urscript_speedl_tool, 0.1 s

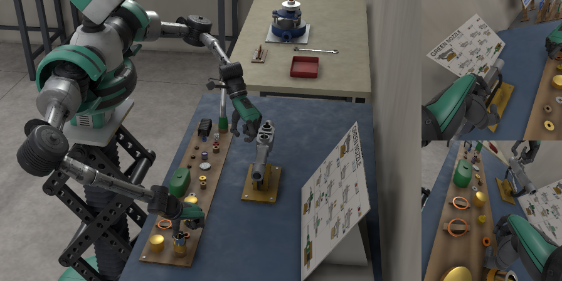R -104 1141 1333, 3 100 2, 66 -3 75, 20, tips 16 23 106, 17 71 107, 7 44 74, -10 40 66, -22 39 60. L 68 1010 1621, -15 98 -12, -66 -1 75, 13, tips 17 -27 107, 17 -67 108, 6 -44 74, -10 -41 66, -22 -39 60. Base. Camera 1969, -2 53 85, 100 3 0

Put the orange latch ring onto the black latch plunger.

speedl(in_tool([0.006, 0.001, 0.026, 0.00, 0.00, 0.00]), a=5) # right
rq_move(203) # right
set_thumb([0.000, 0.000, 0.000]) # right
set_index([0.000, 0.000, 0.000]) # right
set_middle([0.000, 0.000, 0.000]) # right
set_ring([0.000, 0.000, 0.000]) # right
set_little([0.000, 0.000, 0.000]) # right
speedl(in_tool([-0.094, 0.190, 0.063, 0.11, -0.14, -0.76]), a=5) # left
rq_move(204) # left
set_thumb([0.000, 0.000, 0.000]) # left
set_index([0.000, 0.000, 0.000]) # left
set_middle([0.000, 0.000, 0.000]) # left
set_ring([0.000, 0.000, 0.000]) # left
set_little([0.000, 0.000, 0.000]) # left
set_base([0.000, 0.000, 0.00])
